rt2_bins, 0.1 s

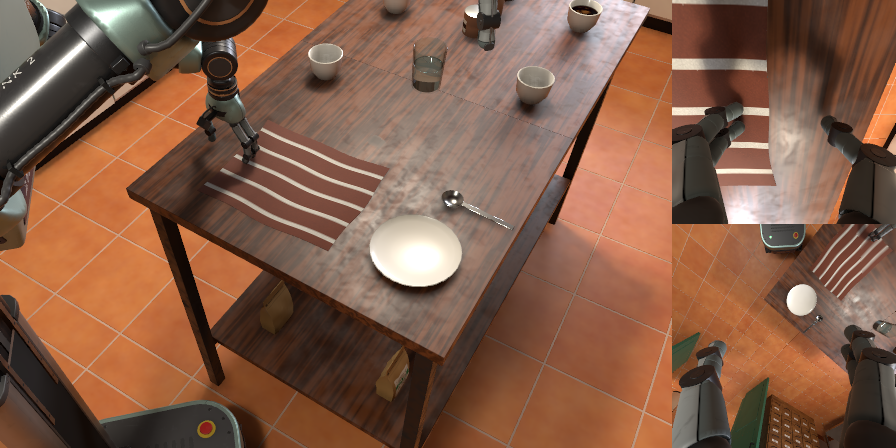R 623 -16 591, 0 0 -100, 0 100 0, 126, tips 0 -75 146, 12 74 147, -12 74 147. L 336 452 20, -5 4 -100, -71 71 6, 86, tips 0 51 145, 12 -52 146, -12 -53 146. Camera 357 -608 951, 13 64 -76, 98 -21 -1

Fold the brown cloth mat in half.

0 128 128 128 128 128 128 0 128 128 128 128 128 128 128 128 128 121 136 128 127 129 128 84 128 128 128 128 128 128 128 128 128
